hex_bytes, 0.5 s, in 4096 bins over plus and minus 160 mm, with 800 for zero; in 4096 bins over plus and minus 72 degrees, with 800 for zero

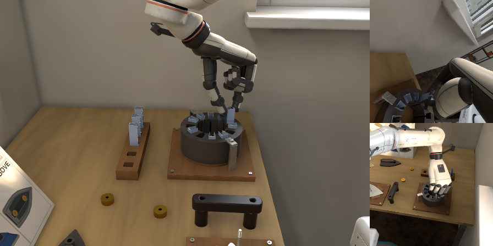R 113 394 805, 15 98 -16, 86 -5 50, 6, tips 21 47 176, 22 83 178, 9 65 89, -14 61 79, -31 59 72. Base. Camera 518, 0 48 88, 100 -1 0

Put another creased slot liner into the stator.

8397ED8E3800800800FFF800800800800800800800800800800800800800800800800800800
